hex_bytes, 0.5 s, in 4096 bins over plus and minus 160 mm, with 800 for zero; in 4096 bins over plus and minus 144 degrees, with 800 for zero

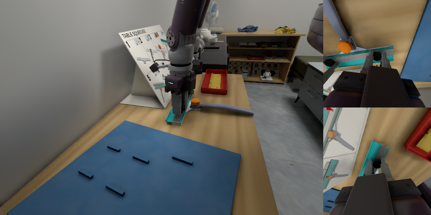R 95 279 634, 0 100 0, 96 0 29, 24. L 49 280 492, 0 100 1, -62 1 -78, 24. Base. Camera 314, -2 48 87, 100 4 0

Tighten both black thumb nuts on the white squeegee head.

8048048008007FF7F895F7F87FB8058008037FC969800800800
